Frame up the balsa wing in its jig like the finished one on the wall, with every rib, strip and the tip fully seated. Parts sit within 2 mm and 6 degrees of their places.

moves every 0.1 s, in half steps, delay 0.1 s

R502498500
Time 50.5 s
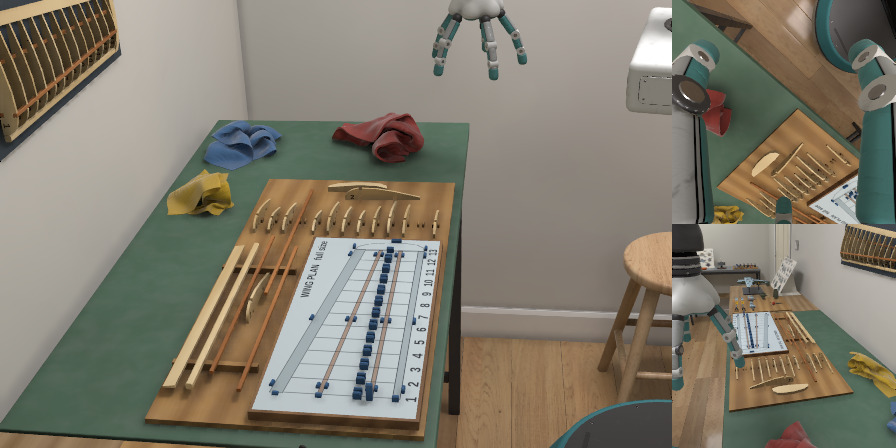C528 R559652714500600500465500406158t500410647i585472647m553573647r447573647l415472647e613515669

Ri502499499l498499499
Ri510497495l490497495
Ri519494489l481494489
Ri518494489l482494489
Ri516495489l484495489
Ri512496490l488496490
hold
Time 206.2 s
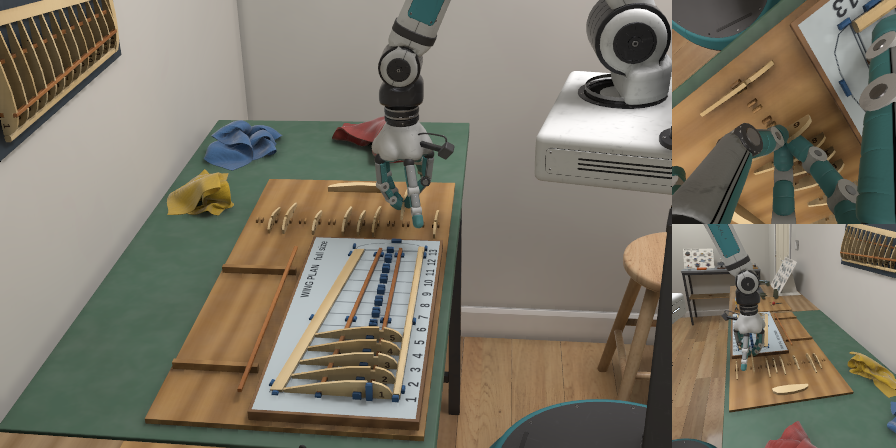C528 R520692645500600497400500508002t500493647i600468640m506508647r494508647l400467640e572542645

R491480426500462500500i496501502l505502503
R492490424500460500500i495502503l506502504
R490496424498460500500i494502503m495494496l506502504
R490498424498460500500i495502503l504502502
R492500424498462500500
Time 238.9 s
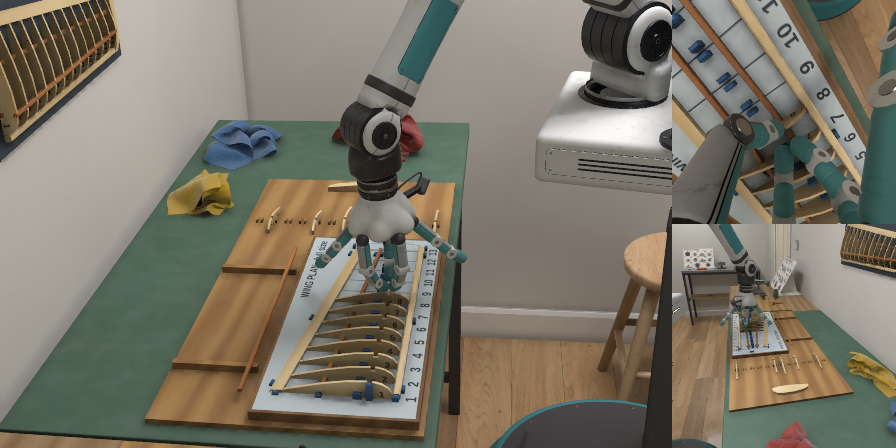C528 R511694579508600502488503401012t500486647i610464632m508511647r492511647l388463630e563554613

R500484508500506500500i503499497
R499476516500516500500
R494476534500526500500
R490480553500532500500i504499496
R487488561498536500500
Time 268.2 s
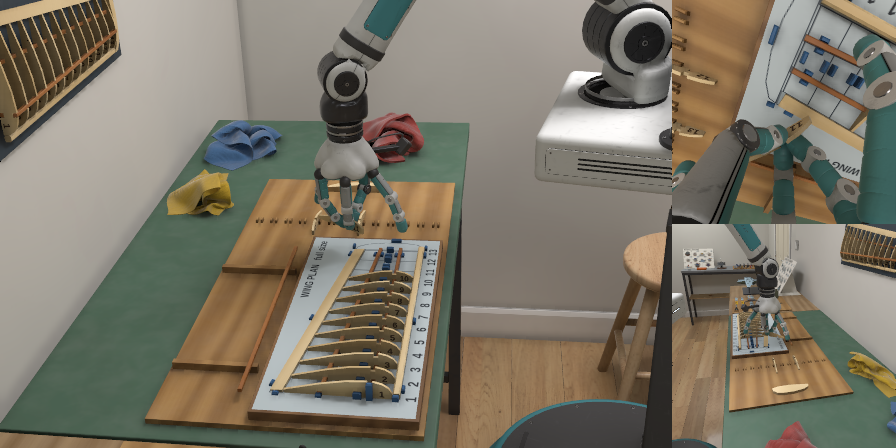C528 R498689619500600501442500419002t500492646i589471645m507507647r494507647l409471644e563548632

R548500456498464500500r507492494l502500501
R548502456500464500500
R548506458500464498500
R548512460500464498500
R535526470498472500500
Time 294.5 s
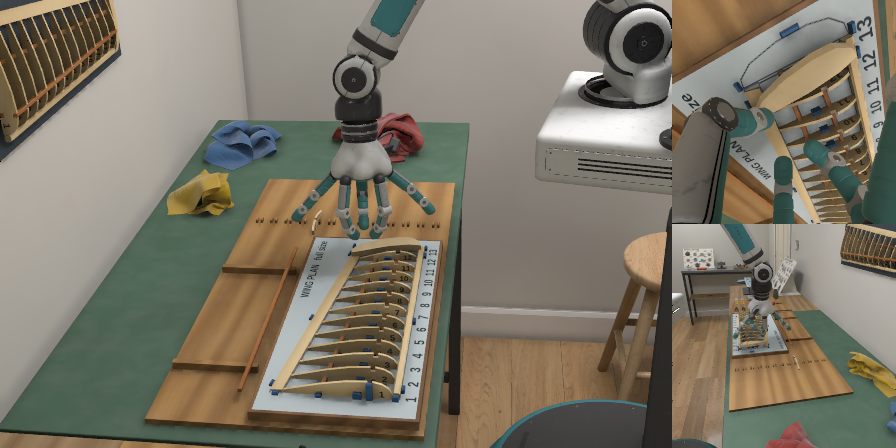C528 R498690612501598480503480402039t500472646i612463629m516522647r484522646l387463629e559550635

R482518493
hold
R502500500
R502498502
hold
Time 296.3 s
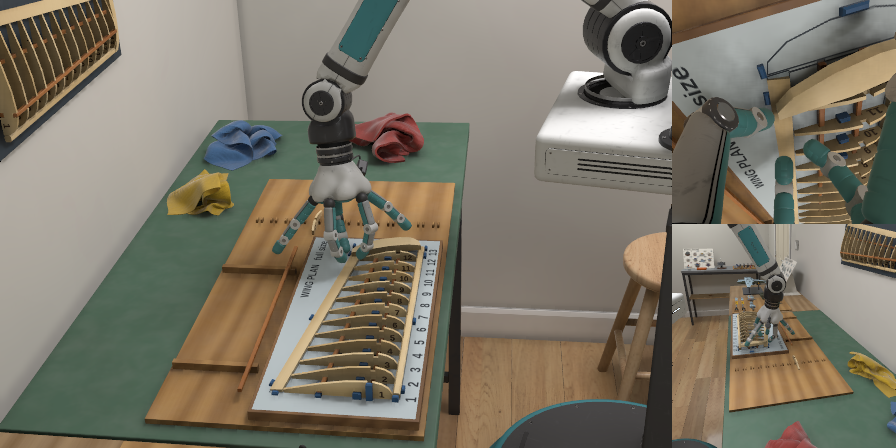C528 R496699612509597476522475406039t500472646i612463629m516522647r484522647l387463629e552557635

R524498505
R522498503
R516498501
R506496502
R500494500
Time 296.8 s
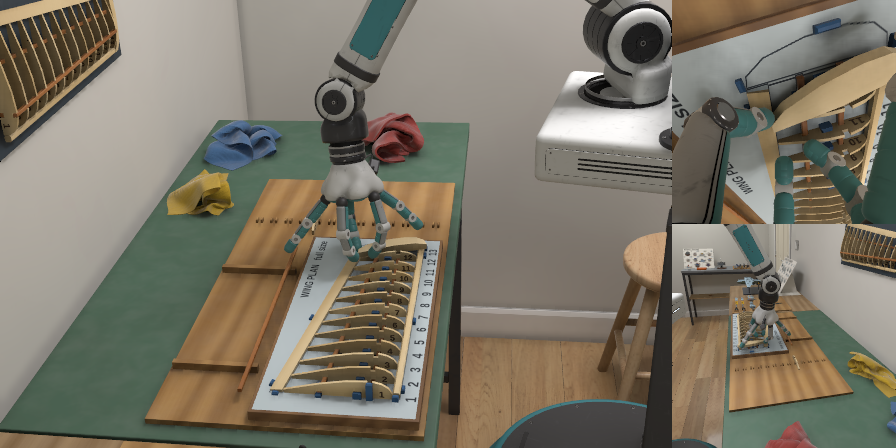C528 R500699612509597476522475406039t500472646i612463629m516522647r484522647l387463629e554555636

R498494500
hold
hold
hold
R502486502m501501500
R504472502
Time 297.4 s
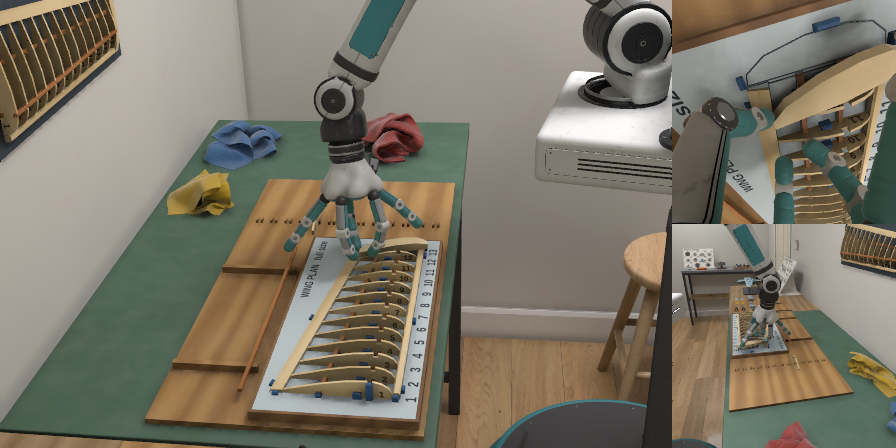C528 R500698612509597476522475406039t500472646i612463629m516522647r484522647l387463629e554555636

R514460505502500506500
R530456509509502512500
R553466514513502519500
R571482521515502523500
R579498524517502525500
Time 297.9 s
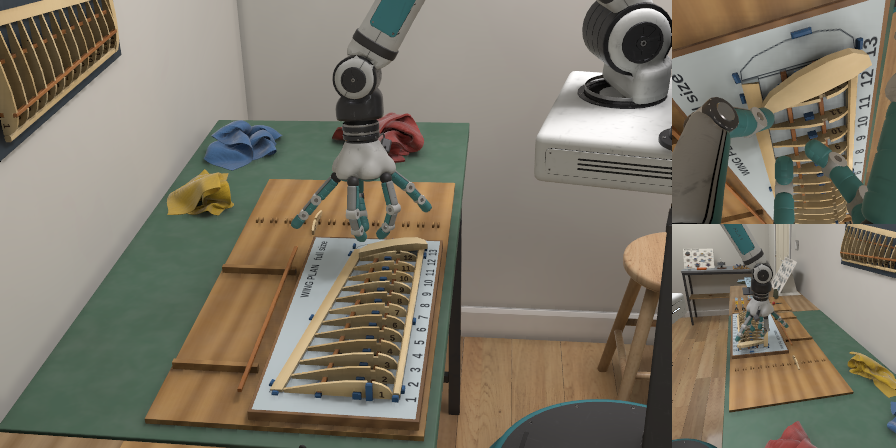C528 R507689614498598482523483404039t500472646i612463629m517523647r484522647l387463629e569544636

R575508523517502525500
R555518515515502519500
R533524510511502514500
R514518503
R506506502502500504500
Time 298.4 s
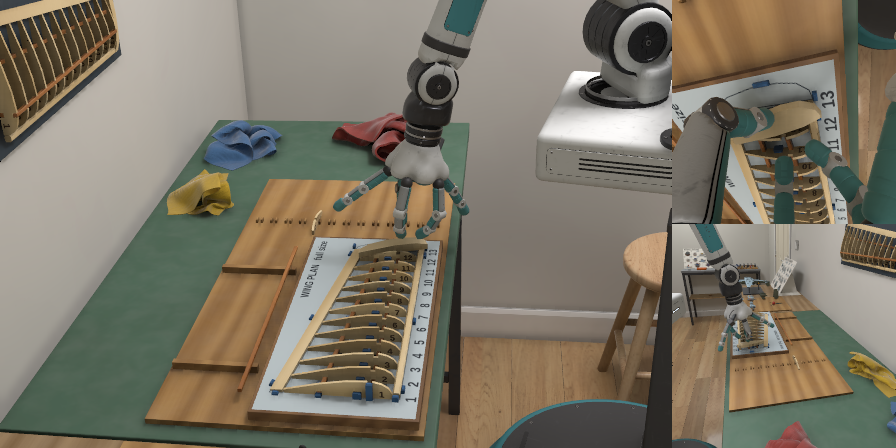C528 R521693619480598495523500403039t500472646i612463629m517523647r484522647l387463629e576540634

hold
R502498502500500500500
hold
R502498502
R502500502
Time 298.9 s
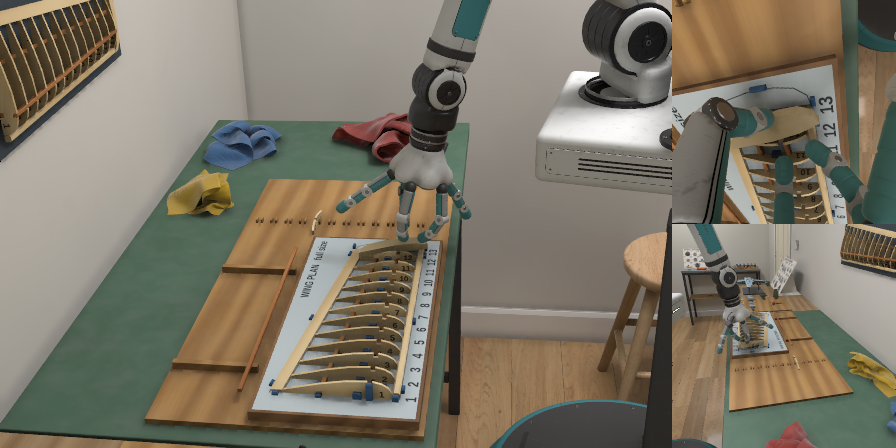C528 R521693619480598495523500403039t500472646i612463629m517523647r484522647l387463629e577540634

R502510502
R502520502
R502520502
R504514504
R502506508
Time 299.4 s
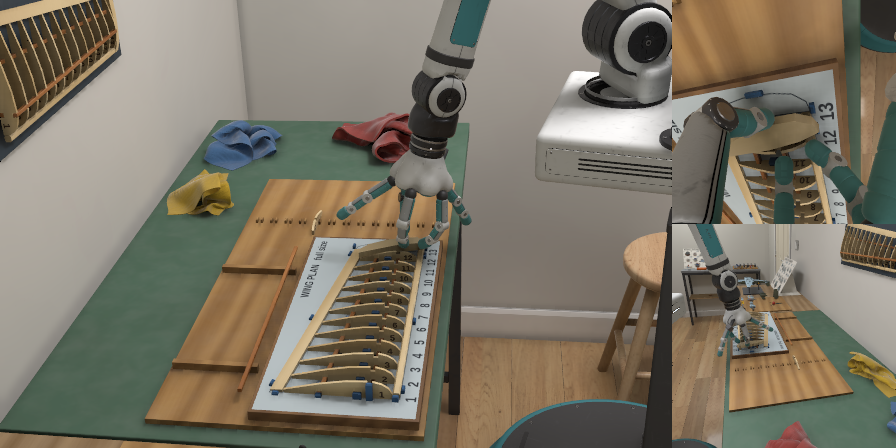C528 R521697619480598495523500403039t500472646i612463629m517523647r484522647l387463629e572543633

R501502512
R501500514
R501498512
hold
R502498504
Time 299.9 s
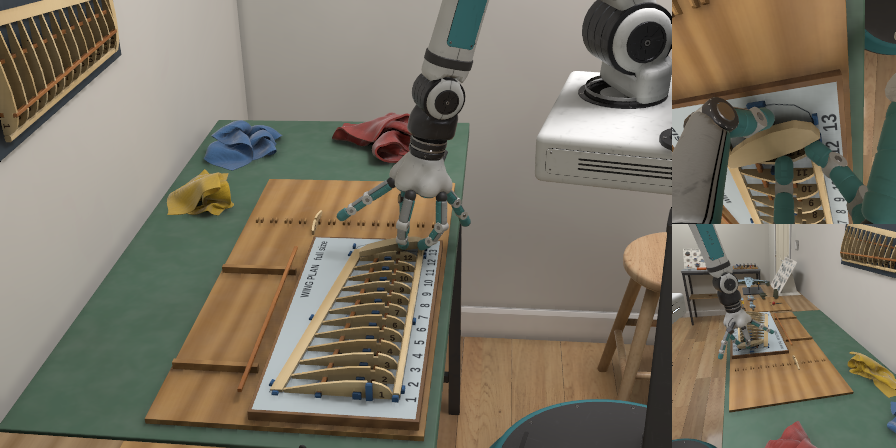C528 R521698621480598495523500403039t500472646i612463629m517523647r484522647l387463629e572543634

hold
hold
hold
hold
R502498502500500498500
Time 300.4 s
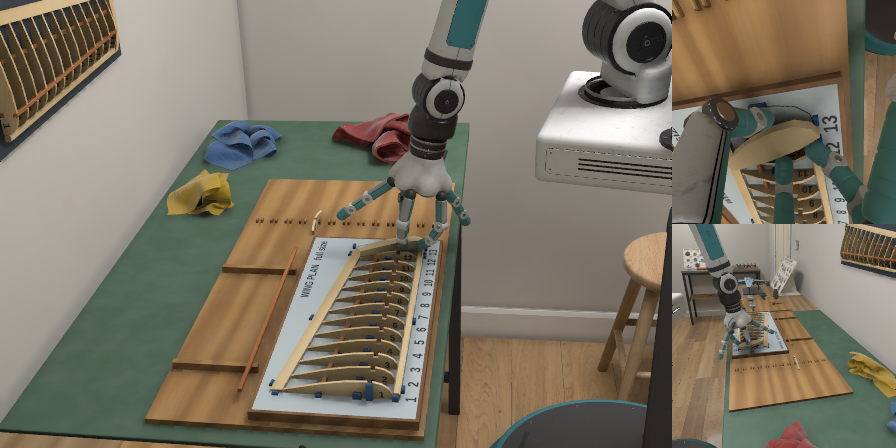C528 R521698622480598495523500403039t500472646i612463629m517523647r484522647l387463629e572543634

R500500502497500488500
R498502500497500476500
R496502500495500472500
R496502500495500472500
R498500500497500482500
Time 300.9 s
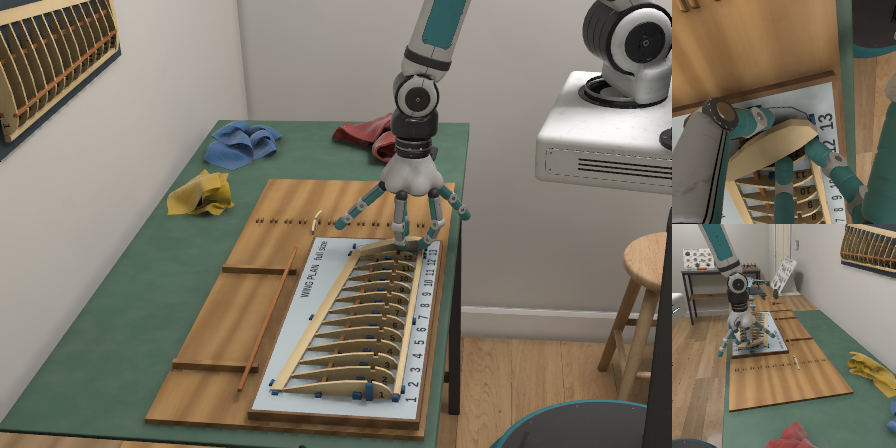C528 R521699622496600493523494403039t500472646i612463629m517523647r484522647l387463629e568544635

hold
hold
hold
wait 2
R502500502
hold
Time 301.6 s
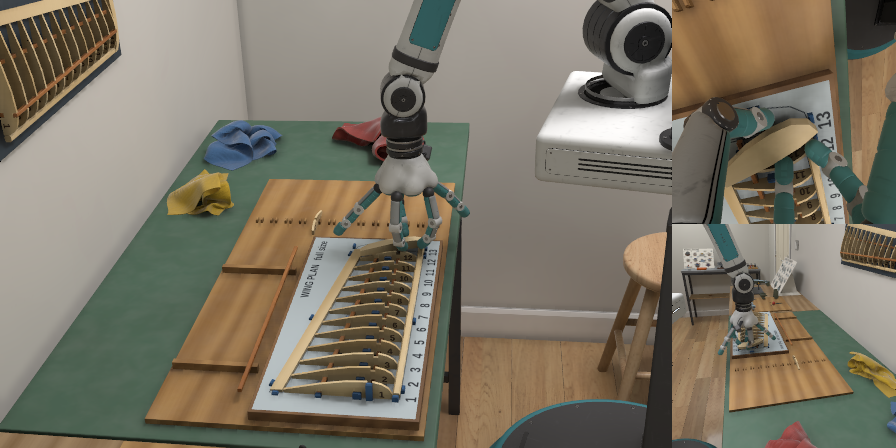C528 R520699621502600492522492403039t500472646i612463629m517523647r484522647l387463629e566546635

R502500502
hold
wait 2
R502498500t500503500m498497500r502497500
Rt500505500m497496500r503495500
R504498500m497496500r503495500
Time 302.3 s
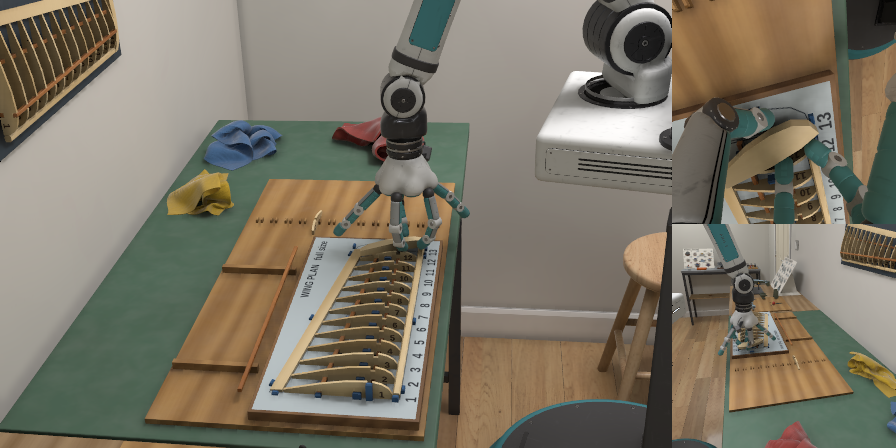C528 R520699621501600492522492403037t500474646i612463629m516522647r485521647l387463629e566546635

Rt500505500m497496500r503495500
R502498500t500502500r501499499
Rt500503499i499500501m498497499r503497498l502501502
Rt500504498i497501503m498497498r503496498l505502504
Ri495502504m498497498l506502505
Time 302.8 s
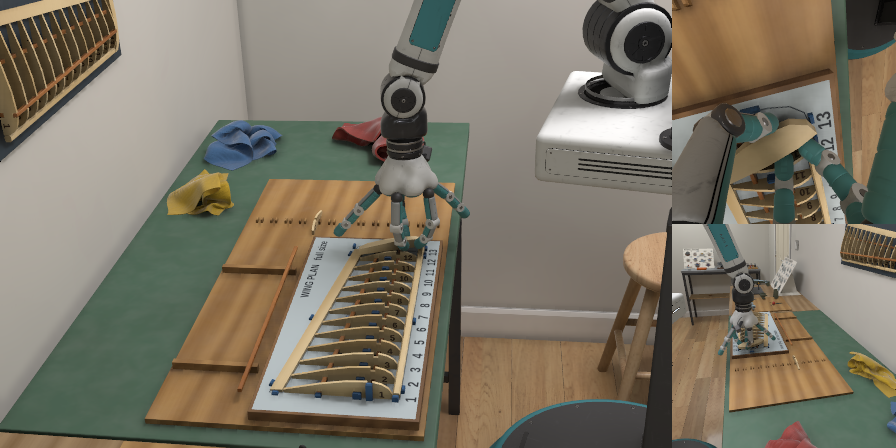C528 R520699621501600492522492403027t500478646i612463629m513517647r488517646l388464630e566546635

Rt500504498i494502505l506502505
Ri494502505l506502505
Rl506502505
Ri495502504l506502504
Ri494502504r501496498
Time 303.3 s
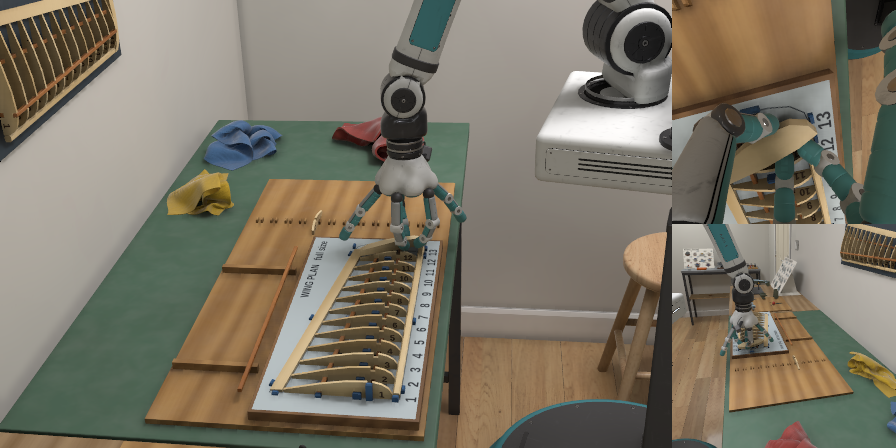C528 R520699621501600492522492403025t500479646i604466636m512517646r489517647l398467638e566546635

hold
Ri495501503l503501502
R502492502
R502488502500502500500
R502490506498514500500
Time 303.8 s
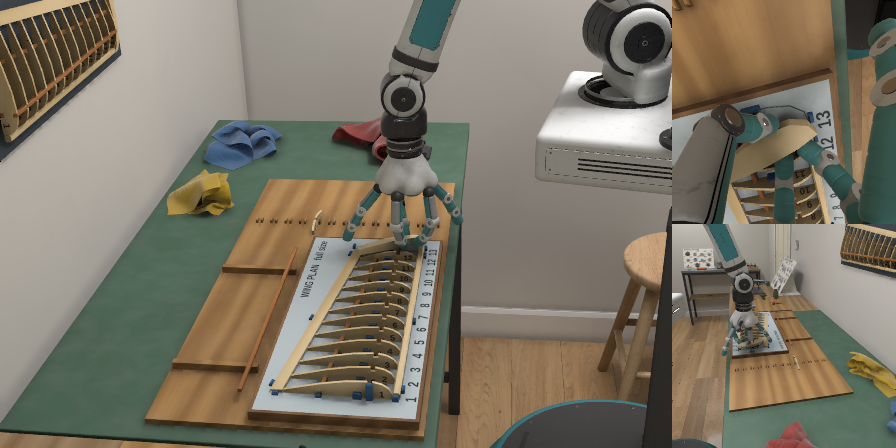C528 R520698621501600492522492403025t500479646i598468640m512517646r488516646l402468641e566546635

R502498508496528500500
R502500510496534502500
R502500510496534502500m500498500r500496499
R502500510496534502500
R502500510496534502500
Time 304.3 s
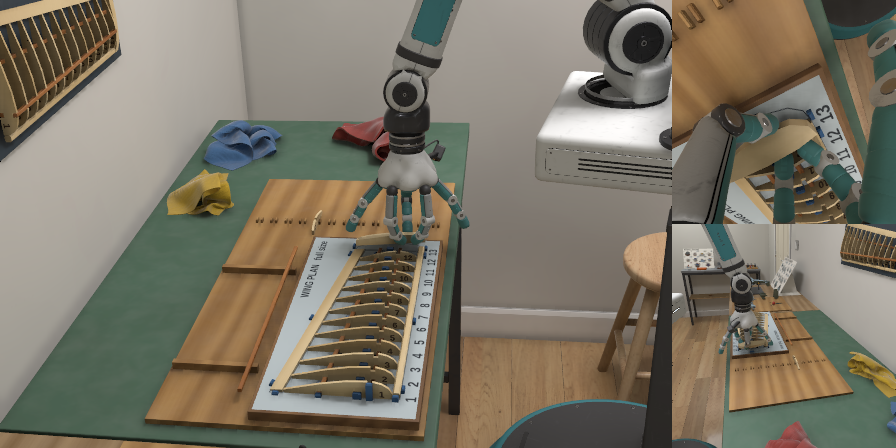C528 R520698623498599489493489401025t500479646i598468640m512517646r488516647l403469641e567545637

R502498508
R502498504498506500500
hold
hold
R500504500500498500500
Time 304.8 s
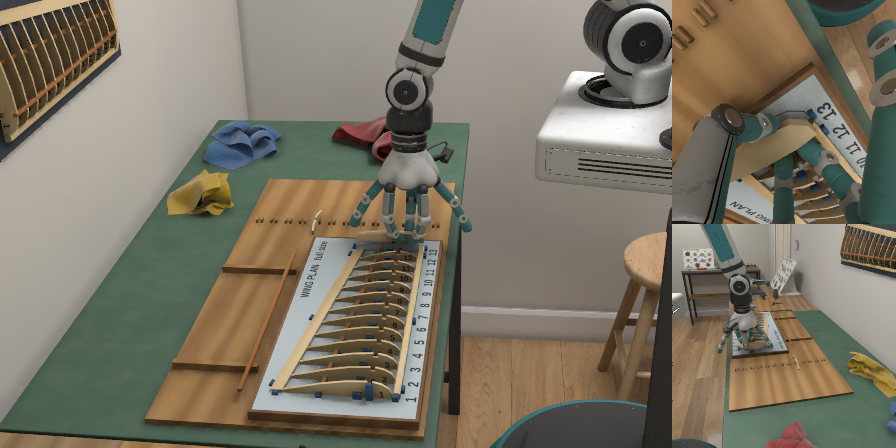C528 R520698624496599488484487402025t500479646i598468640m512517646r488516647l403469641e567545638

R500508500
R502510500500498500500
R502510500
hold
hold
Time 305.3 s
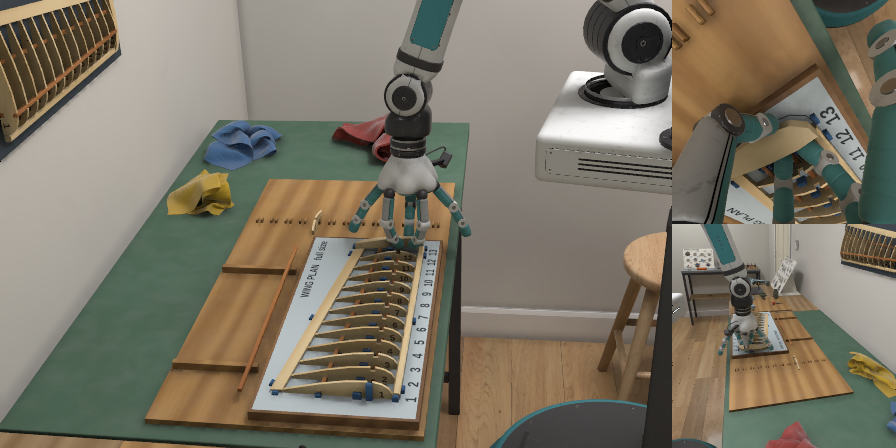C528 R520701624497599488485487402025t500479646i598468640m512517646r488516647l403469641e565546638

hold
R504500502500498500500
hold
R502498502500498500500
R502498502
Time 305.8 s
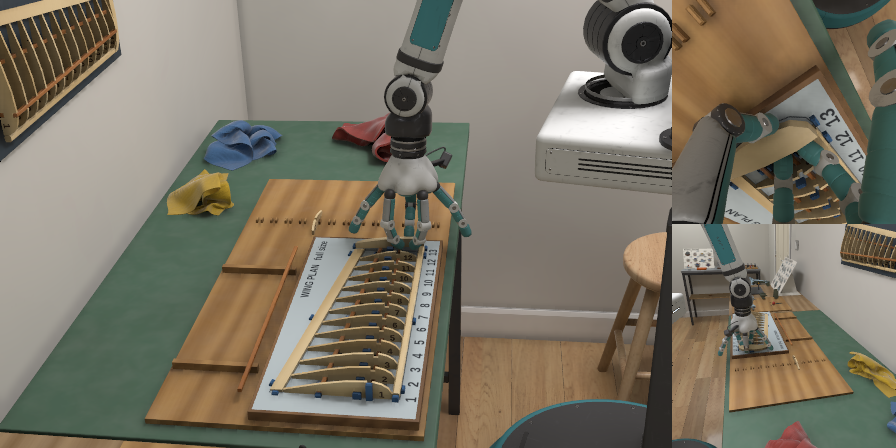C528 R520701624497599488486487402025t500479646i598468640m512517646r488516647l403469641e565546638

R502498502500500504500
R504500502500500508500
hold
Rt500504498m501497499
hold
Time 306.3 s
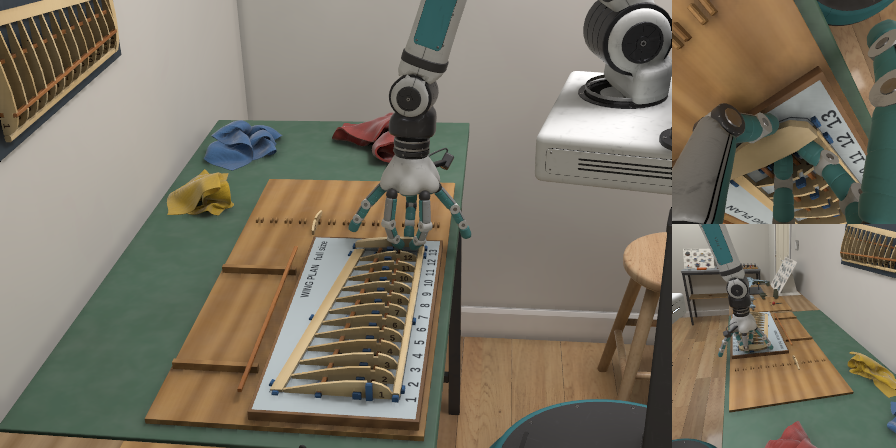C528 R520701624494599488487487402025t500479646i598468640m512517646r488516647l403469641e566546638

hold
Rt500502499m500499499r500498499
Rt500500501m499500500r499500500
Rt500499500m500501500
Rr499501500
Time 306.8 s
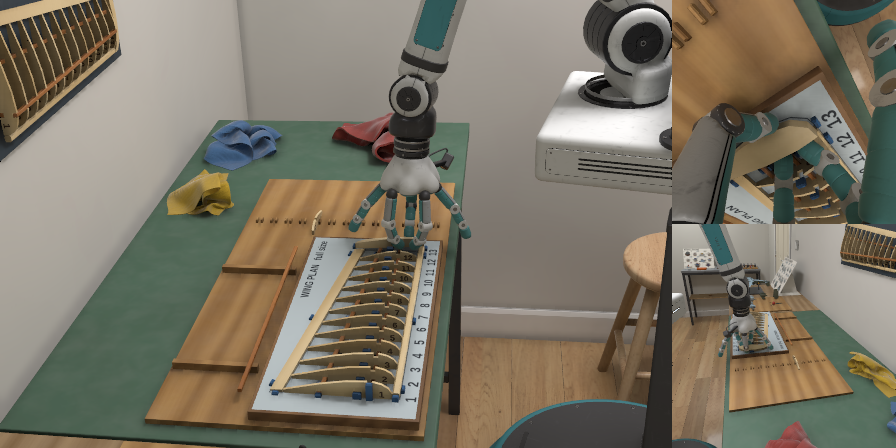C528 R520701624494599488487487402027t500478647i598468640m512517646r487517647l403469641e566546638

Rt500499499m501501500
Rt500499500m502502500r499501500
Rt500498500r499502500
Rt500499500r499501500
Ri504499497m501501500r498502500l496499497
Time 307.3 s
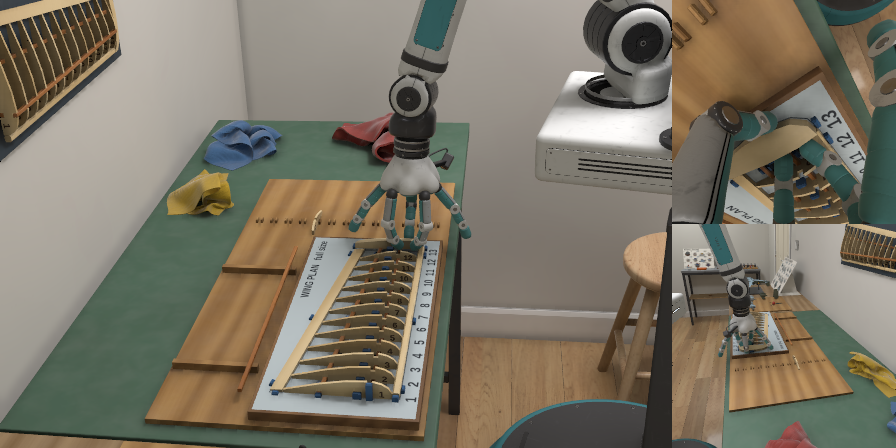C528 R520701624494599488487487402031t500476646i598468640m514519646r486519647l403469641e566546638

Ri509497494l491497493
R502494502i512497492r499501500l488496491
R502484502i510497492l489496492
R502472500t500499501i507498495l492497494
R502462500
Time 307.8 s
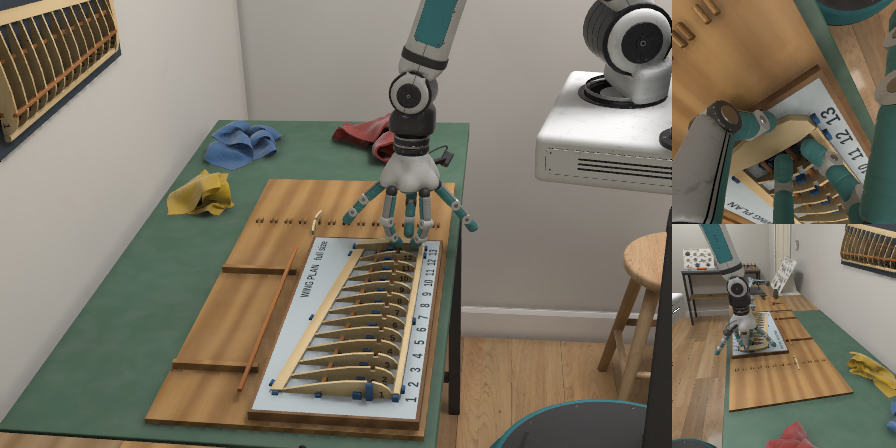C528 R520698624494599488487487402033t500476646i610464632m514520646r485520647l389464631e568544638

R502468500t500499500i503499498
R502482502l499500499
hold
hold
Ri501500499
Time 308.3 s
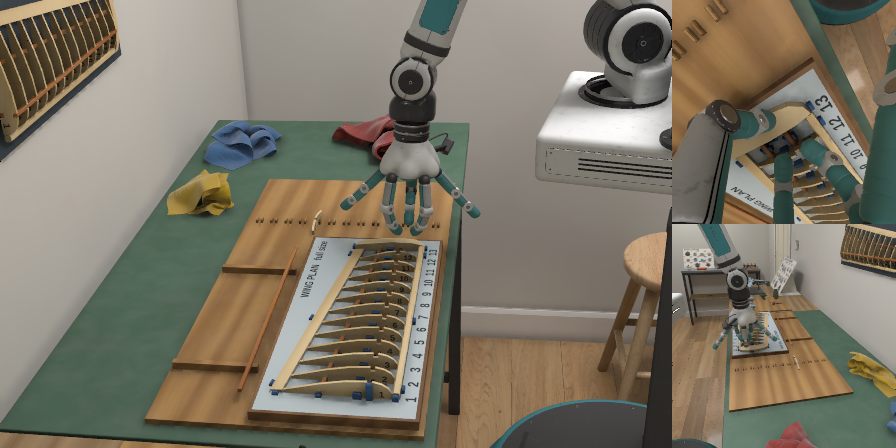C528 R520694624494599488487487402033t500475646i612464630m514520646r485520647l389464631e572542638

R500492502500506500500t500503500m499498500r503497500
R494480506502514500500t500506500m496495500r505494500
R487476513502524498500t500510500m494492500
R479480519502532498500t500504500m497496500
R471486523502534498500t500505500m497496500r503496499
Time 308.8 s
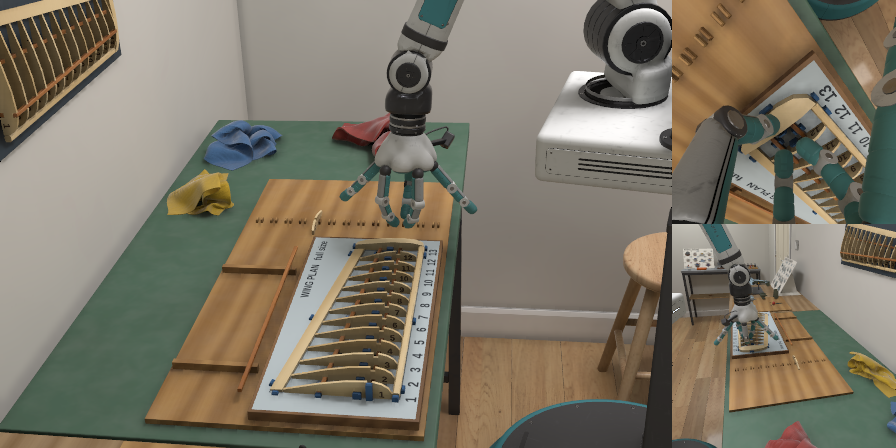C528 R517690626493599490471489405019t500483646i611464631m510514647r489515647l389464631e574541639

R467490526502536496500t500501499i501499499m499499499
R465494526502536496500t500505498i499500500m498496498r503496498l500499500
R467496526502536496500t500502500i501499498m499498500r501499500l498499498
R469496525500536496500t500501500i501500499m499499500r501499500
R469496525500536498500t500503499i499501501m498498499r502497499l501500500
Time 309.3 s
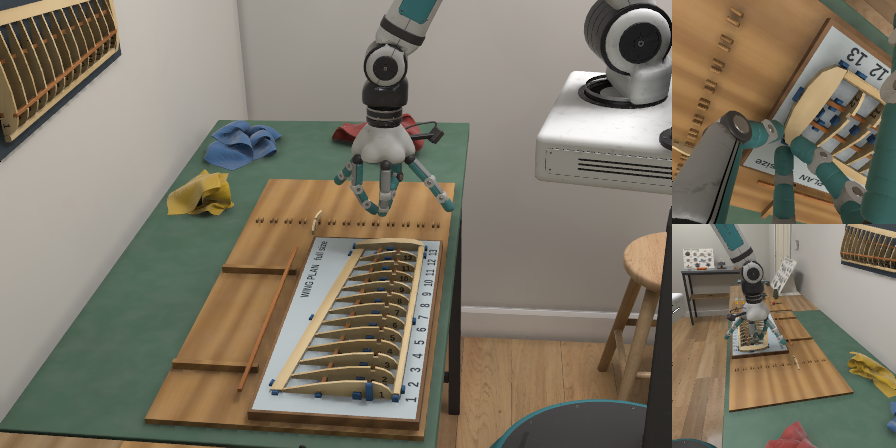C528 R508689633494600493441491420012t500486646i611464630m508511646r492511646l388463630e570543641

R467498526502536498500t500499500i502500499m500501500r500501500l499500499
R467498526502536496500t500502499i500500501m499499499r501499499l500501500
R467498526500536496500t500498501i502499498m501501501r499501501l498500498
R467498528500536496500t500501500i500499500m500499500r501499500l499500500
R467498528500536498500t500503499i497501503m498497499r502497499l503501503
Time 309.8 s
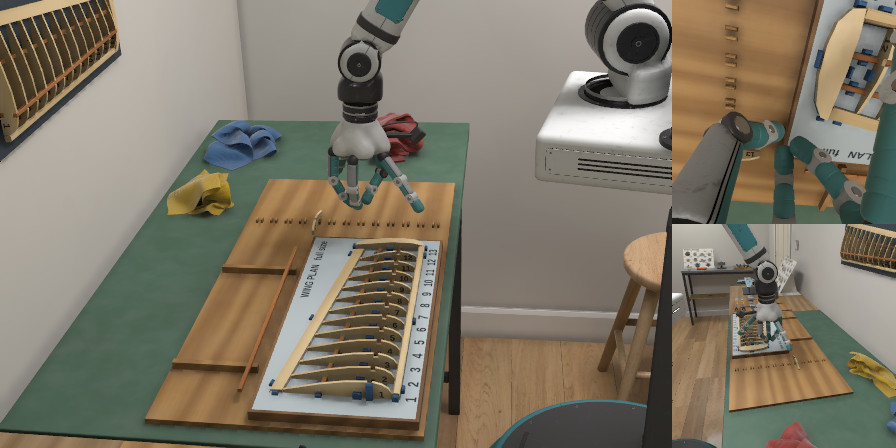C528 R498689640496600496417494444011t500486646i613463629m508511646r492511646l388464629e565546644

R467500526500536498500t500507496i494502505m496495496r504494496l506502505
R467498526498536496500t500506497m496495497
R467498526498536496500t500496503i503499497m501502502r499503502l497499498
R467500526498536498500t500494504r498505503
R469502525498536498500
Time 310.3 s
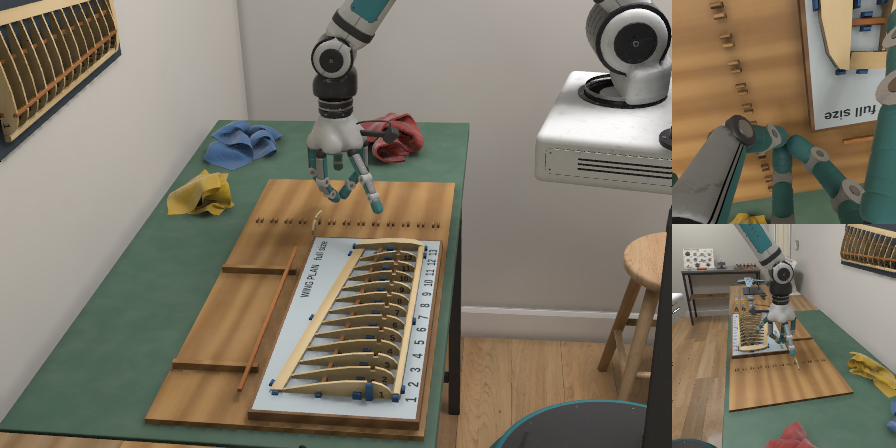C528 R489689647498600495403497475008t500488646i611464631m508509646r492509646l389464631e559550647

R467502526498536498500
R467504526498536496500
R471510525498536496500
R475518523498536498500
R483528517498528500500
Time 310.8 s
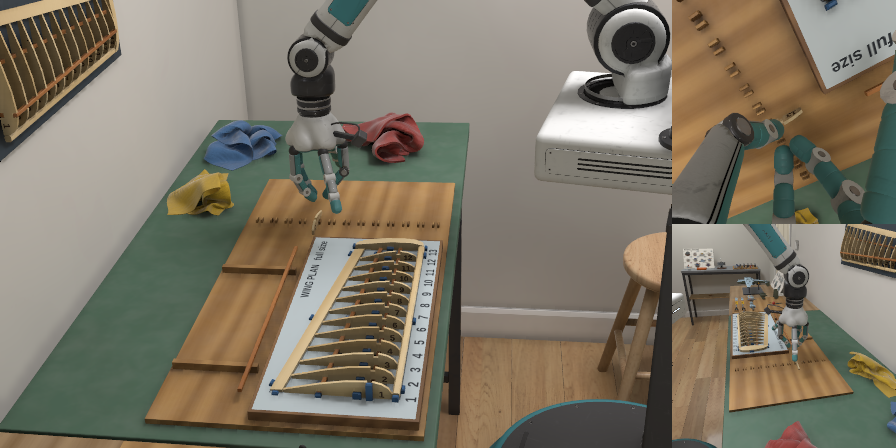C528 R480692653499600493400500509011t500486647i613463629m508511647r492511647l387464629e552556650

R492538508500514500500
R500532502500504500500
R504516500
hold
hold
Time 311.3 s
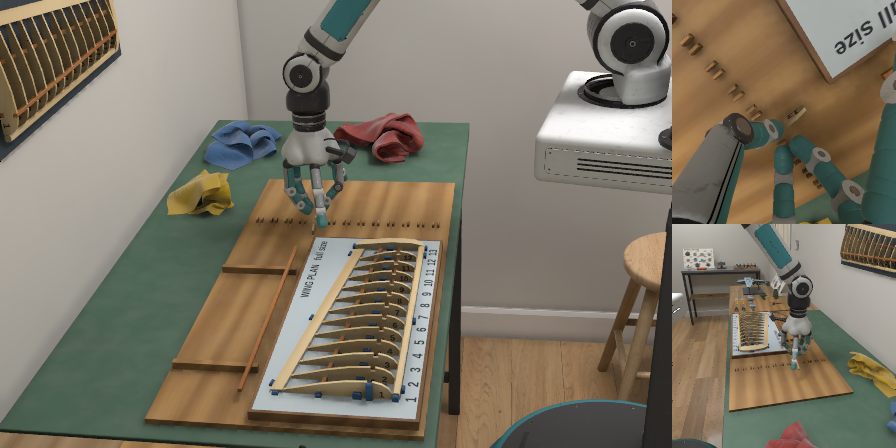C528 R479698654499600493401500515011t500486647i613463629m508511647r492511647l387464629e548560651

R502498500
hold
hold
R502496500
hold
R502498500
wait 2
R502512502
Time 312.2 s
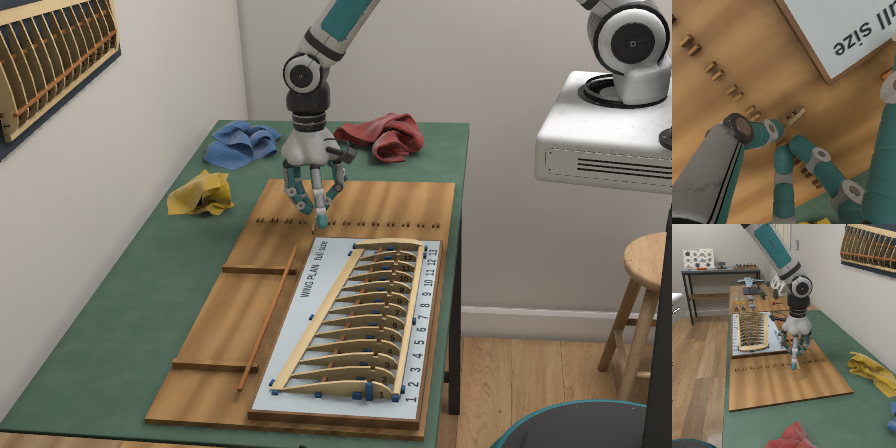C528 R479698654499600493401500515011t500486647i613463629m508511647r492511647l387464629e548560651

R502526502
R502528500
R500520500
R502508500500502502500
R502500502
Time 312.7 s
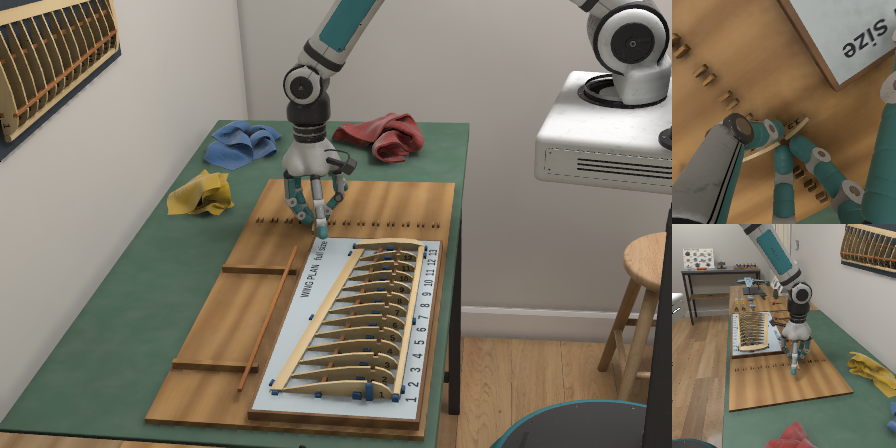C528 R479704654499600493401500515011t500486647i613463629m508511647r492511647l387464629e545563651

hold
hold
Rt500502500m499499500r501498500
Rt500505500m497496500r503496500
Rt500505500
Rt500505500m496495500r504495500
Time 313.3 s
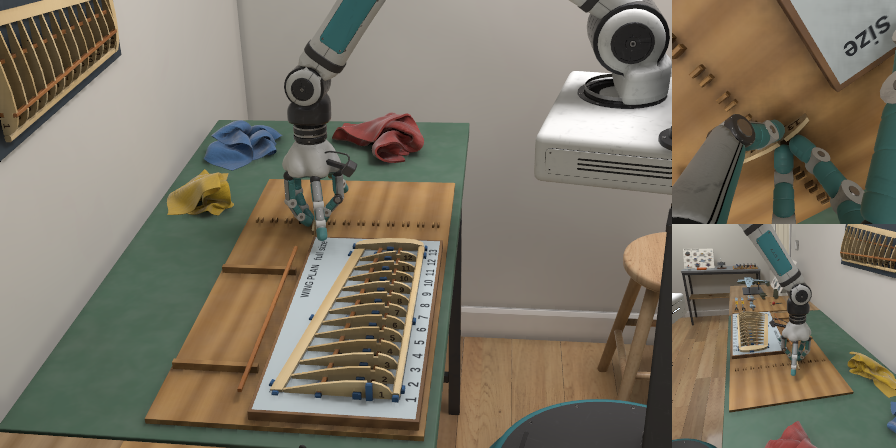C528 R479704654499600493401500516007t500489647i613463629m507509647r493510647l387464629e545563651

Rt500505500m495494502r505494502
Rt500501499m496496500
Rt500504497i498501502m496496495r504496495l501500501
Rt500507495i494502505m494493491r506493491l506502505
Rt500510494m493493491r506493490
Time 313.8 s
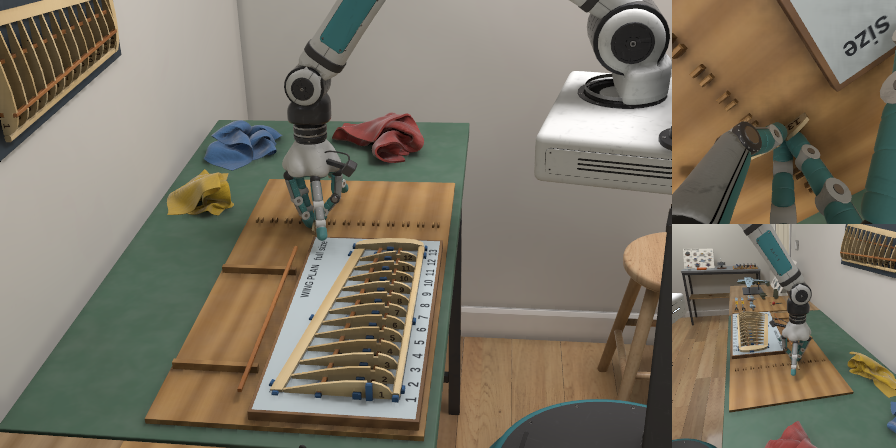C528 R479704654499600493401500516002t500491647i612464630m506507649r494506650l388464630e545563651

R502486500i494502505l506502505
R502472500t500508495i494502505r506494494l506502505
R502452502i494502505m495493495l506502505
R504440502500496500500i494502504l506502504
R508440496500484500500t500507496i494502504l506502504
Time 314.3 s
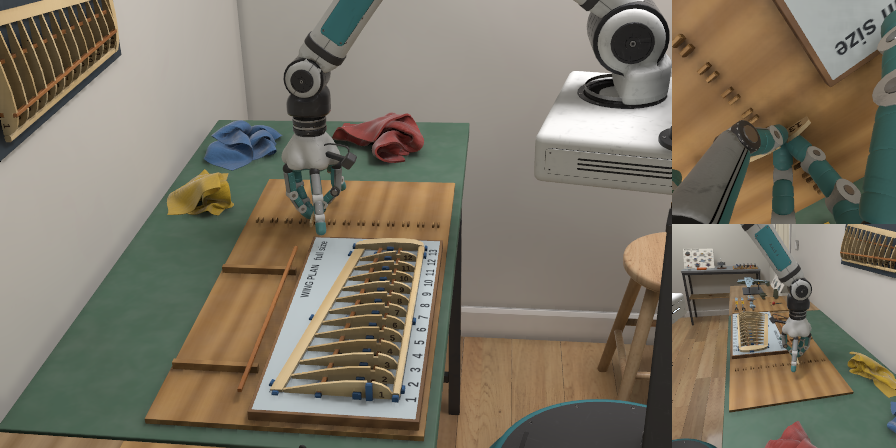C528 R479699654498600493401499516002t500492646i604466637m506507647r494507647l396467637e548560651

R516452489500470498500i494502504m494492495l507502504
R523464483500462498500i493502504r506493495l507502504
R529474477500460500500i493502504l507502504
R533482472500462500500l507502503
R537488470500462500500i495502502l505502503
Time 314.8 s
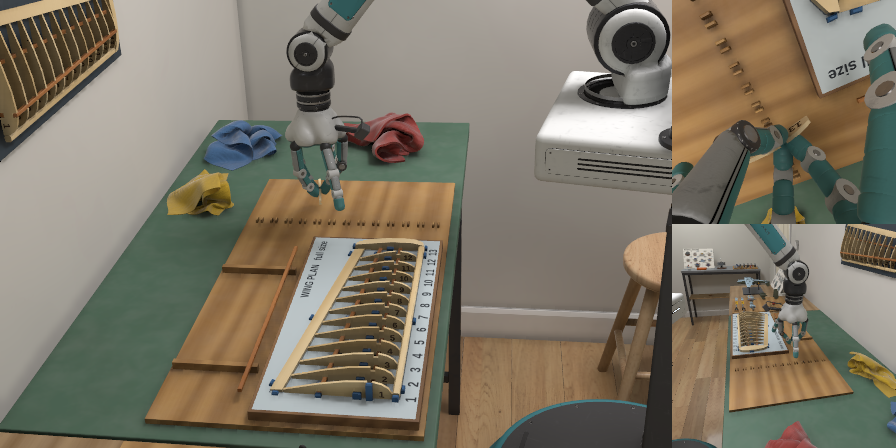C528 R484687649501600493401500486002t500492646i594470643m506507647r494507647l406470643e557552648

R537492470500462500500
R537494470498462500500
R537498470498462498500
R537498472500462500500
R537498470500462500500
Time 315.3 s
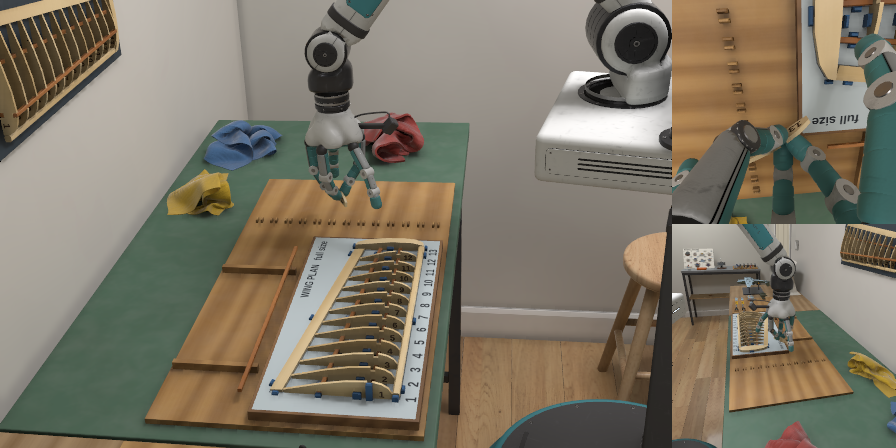C528 R493686641503600494412500452002t500492646i589471645m506507647r494507647l410471645e562548644

R539498470500462500500
R537498470500462500500
R537498470500462500500
R537498470500462500500
R537498470500462500500
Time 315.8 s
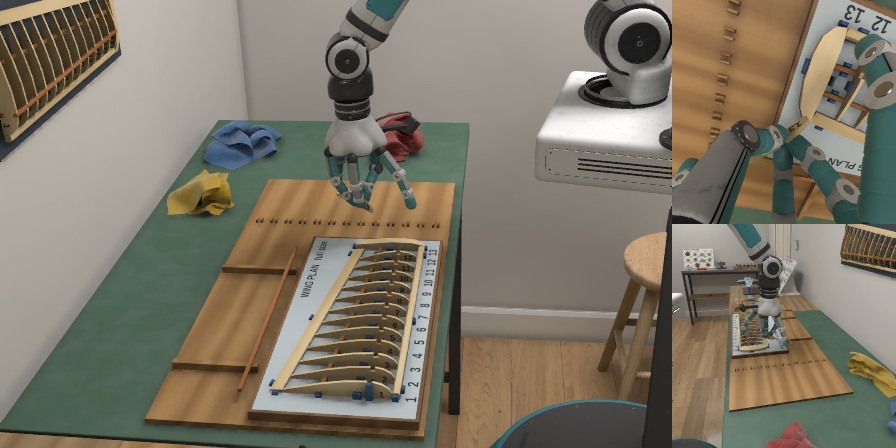C528 R503686633505600496435500424002t500492646i589471645m506507647r494507647l411471645e566545640

R537500470498462498500
R539500470498462498500
R537504470500464500500
R537506470500462500500
R533514472500462500500
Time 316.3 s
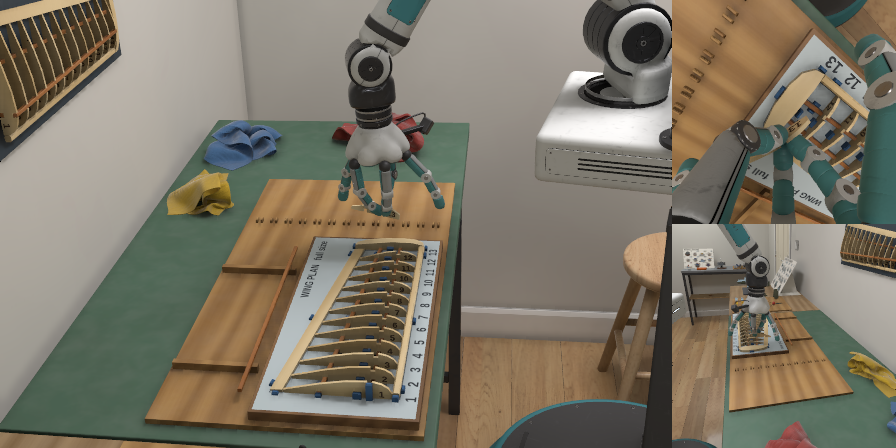C528 R512686624506600498465500406002t500492646i589471645m506507647r494507647l411471645e570543636

R529522479500464500500
R517534487498476500500
R510540498498490500500
R504528502
hold
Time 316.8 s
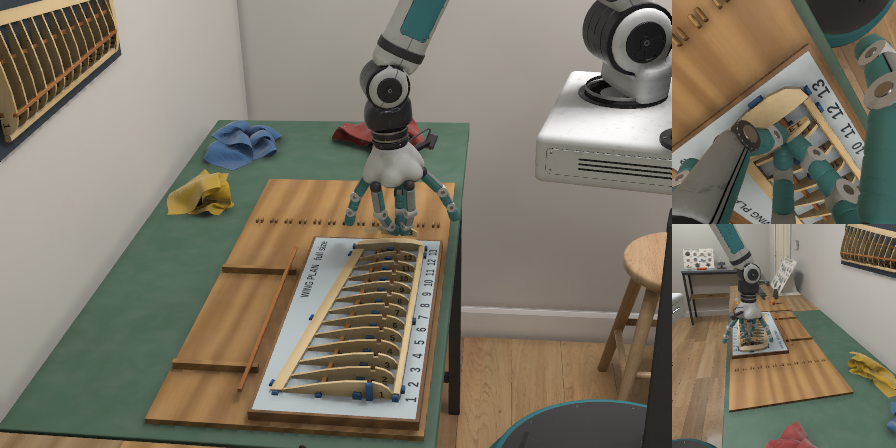C528 R517695620507600499486500401002t500492646i589471645m506507647r494507647l411471645e566546633

hold
hold
hold
hold
R500504502504498498500m494491494
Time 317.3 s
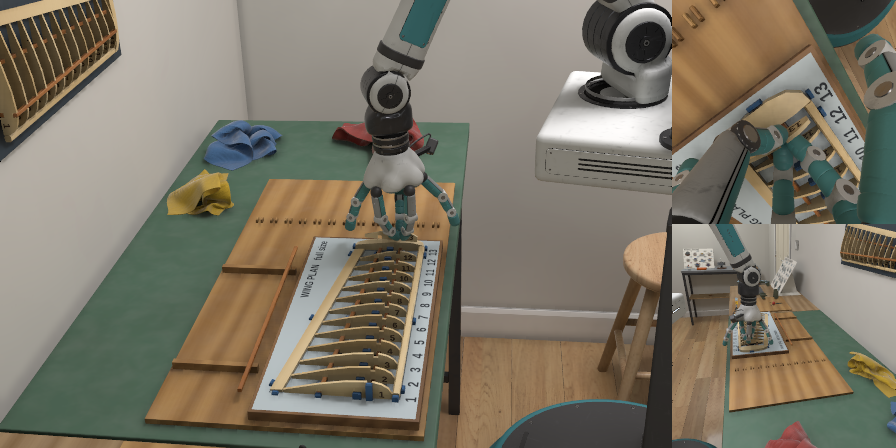C528 R517695620507600499486500401002t500492646i589471645m506507647r494507647l411471645e566546633

R500510502506496494500
R500512500506496492500
R502510500504498494500
R502508502
R502506502
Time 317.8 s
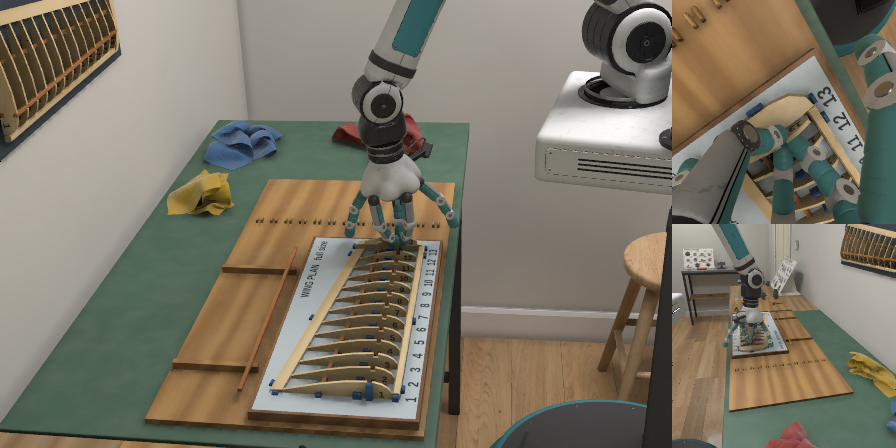C528 R517698620512599503488504401002t500492646i589471645m506507647r494507647l411471645e562549632

R502502502
R502500502
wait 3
R504500500
hold
hold
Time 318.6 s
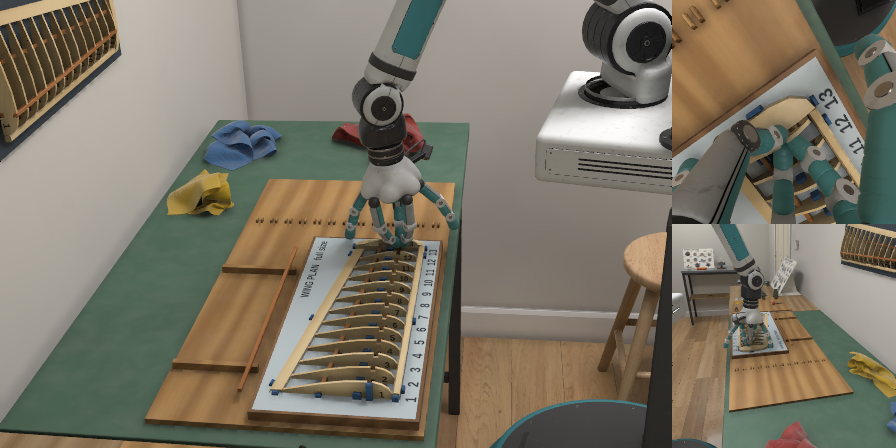C528 R517698621512599503488504401002t500492646i589471645m506507647r494507647l411471645e561549632

Rt500506497r507493495
hold
Rt500504498m495493496r505495496
Rt500502499m498498499r502498499
Rt500500499m500501500r499500500
Rt500499500r499501500
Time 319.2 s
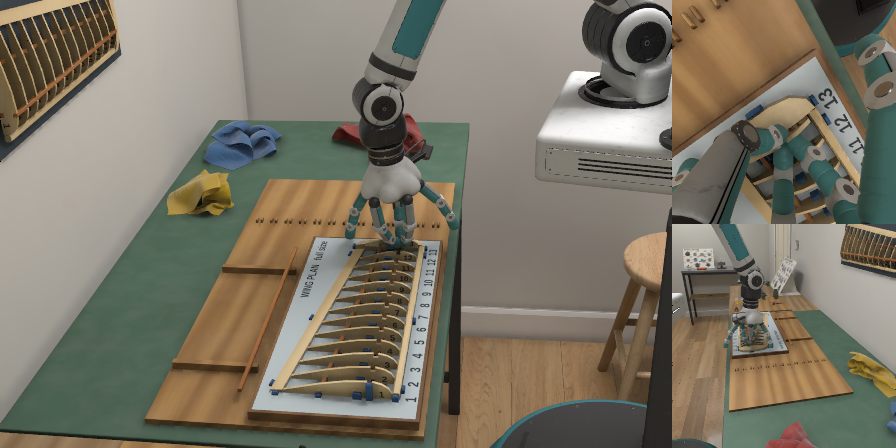C528 R517698620512599503488504401003t500492646i589471645m506508648r493508647l411471645e561549632

Rt500499500m501500499
Rt500498500m501500499r500501499
Rt500496500i502499499m502502499r499502499l498499499
Rt500495500m502503499
R502498502t500495501m502503500
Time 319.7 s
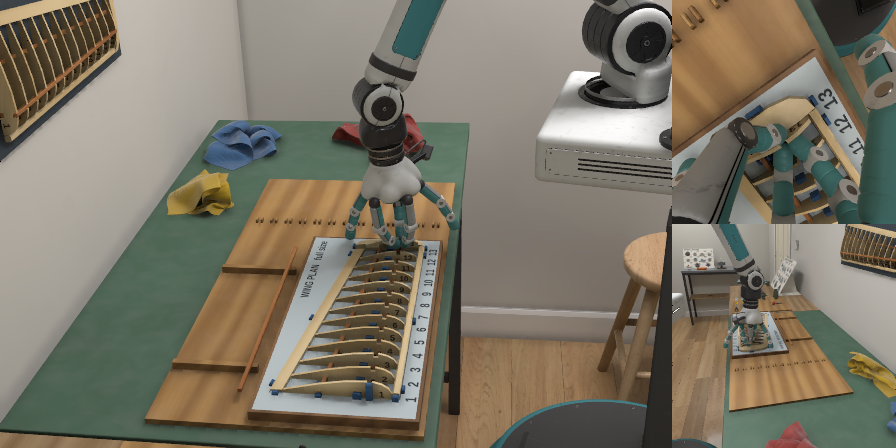C528 R517699620512599503488504401008t500489645i590471644m508510647r492510647l410471645e561550632

hold
R502496502t500500501i507498496l493498496
R502490502i512496493m499500500l487496492
R502484500t500501500i517495489l484495489
R504478500i514496491l488496491
